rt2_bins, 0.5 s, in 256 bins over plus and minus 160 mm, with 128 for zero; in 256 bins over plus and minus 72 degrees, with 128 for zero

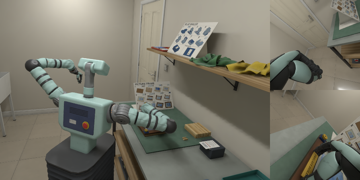R 445 -219 885, 0 -1 -100, 74 67 0, 65, tips 13 1 105, 20 79 105, 5 79 105. L 410 362 1155, 1 0 -100, -100 3 -1, 0, tips 12 -36 104, 20 -41 105, 6 -43 105. Base. Camera -826 -658 1635, 88 35 -33, 38 -92 5

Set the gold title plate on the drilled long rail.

0 127 130 128 128 128 128 96 128 128 128 128 128 128 128 128 128 128 128 128 128 128 128 255 128 128 128 128 128 128 128 128 128 128 128 128
